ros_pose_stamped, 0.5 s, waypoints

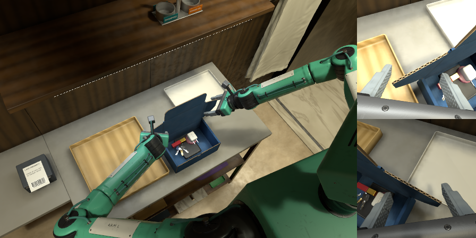R 634 -127 174, 50 45 -74, 68 -73 1, 82. L 595 162 177, 60 -31 -74, -46 -89 0, 81. Base. Camera 54 399 1286, 44 -28 -85, -41 -91 9
right_pose: {position: {x: 0.6342, y: -0.1268, z: 0.1742}, orientation: {x: -0.869, y: -0.342, z: -0.336, w: 0.126}}
right_gripper: {position: 0.0821}
left_pose: {position: {x: 0.5953, y: 0.1615, z: 0.1770}, orientation: {x: 0.906, y: -0.219, z: 0.354, w: 0.083}}
left_gripper: {position: 0.0808}
base: {forward: 0.0000, left: 0.0000, turn_left: 0.000}

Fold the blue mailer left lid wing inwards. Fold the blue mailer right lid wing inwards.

right_pose: {position: {x: 0.6248, y: -0.1383, z: 0.1675}, orientation: {x: -0.888, y: -0.282, z: -0.346, w: 0.106}}
right_gripper: {position: 0.0417}
left_pose: {position: {x: 0.5829, y: 0.1702, z: 0.1701}, orientation: {x: 0.918, y: -0.161, z: 0.358, w: 0.062}}
left_gripper: {position: 0.0403}
base: {forward: -0.0001, left: 0.0001, turn_left: 0.000}
